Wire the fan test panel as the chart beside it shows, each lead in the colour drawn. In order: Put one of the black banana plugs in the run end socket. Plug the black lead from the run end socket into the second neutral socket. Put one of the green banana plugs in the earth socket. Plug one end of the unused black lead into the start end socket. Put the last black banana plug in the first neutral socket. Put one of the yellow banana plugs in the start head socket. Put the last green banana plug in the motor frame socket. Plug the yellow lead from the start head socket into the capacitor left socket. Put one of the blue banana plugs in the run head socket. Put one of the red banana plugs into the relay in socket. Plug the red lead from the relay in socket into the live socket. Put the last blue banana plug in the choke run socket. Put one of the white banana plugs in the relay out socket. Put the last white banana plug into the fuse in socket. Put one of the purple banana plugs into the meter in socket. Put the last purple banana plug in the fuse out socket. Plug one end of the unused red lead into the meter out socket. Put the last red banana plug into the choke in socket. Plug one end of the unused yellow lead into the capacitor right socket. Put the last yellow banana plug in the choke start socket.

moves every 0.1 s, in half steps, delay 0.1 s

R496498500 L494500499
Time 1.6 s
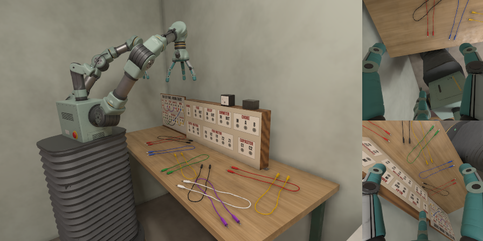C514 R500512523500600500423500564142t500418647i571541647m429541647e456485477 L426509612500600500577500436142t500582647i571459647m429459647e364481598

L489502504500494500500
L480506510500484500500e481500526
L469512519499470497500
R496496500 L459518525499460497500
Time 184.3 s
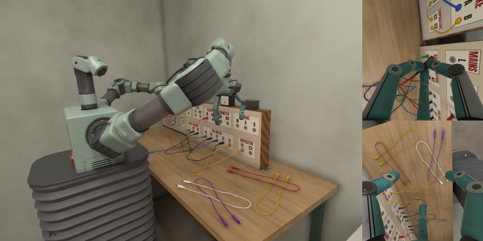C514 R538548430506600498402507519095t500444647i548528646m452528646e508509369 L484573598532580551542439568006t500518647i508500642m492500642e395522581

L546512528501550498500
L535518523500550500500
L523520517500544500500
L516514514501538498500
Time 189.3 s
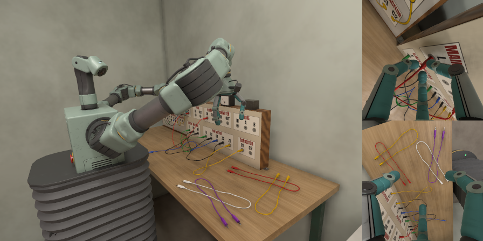C514 R538548430506600498402507519095t500444647i548528646m452528646e508509369 L501577607555576533565436540021t500517647i516490647m484490647e398531583

L464466479i497503499m503503499
L443456467
L423454453
L402464441
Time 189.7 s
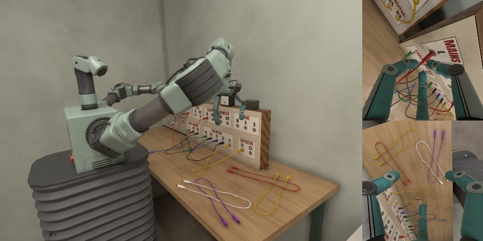C514 R538548431506600498402507519095t500444647i548528646m452528646e508509369 L496573604555576533565436540020t500517647i516491647m484491647e392529584

L390480433
L392494434e409504501
L402502441
L423504453
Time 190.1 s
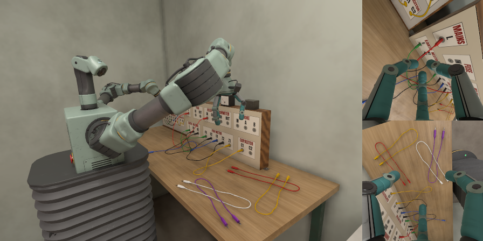C514 R538548430506600498402507519095t500444647i548528646m452528646e508510369 L480568594555576534565435540019t500517647i515491647m485491647e377529584

L442506464
L466502478
hold
hold
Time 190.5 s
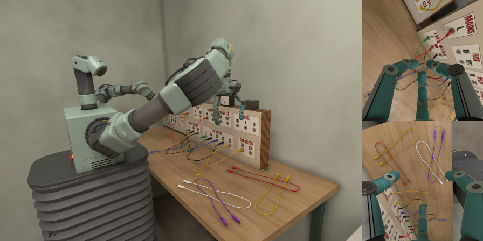C514 R538548431506600498402507519095t500444647i548528646m452528646e508510370 L469570588555576534565435540019t500517647i515491647m485491647e368531584

hold
hold
B500497500
B499487500
B499472500
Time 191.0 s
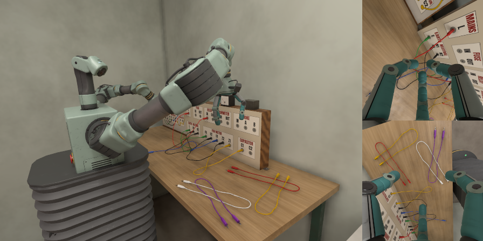C514 R538547431507600498402507519095t500444647i548528646m452528646e508510369 L468570587555577533565436541019t500517647i515491647m485491647e368531584

B499458500
B499448500
B498442500
B498442500
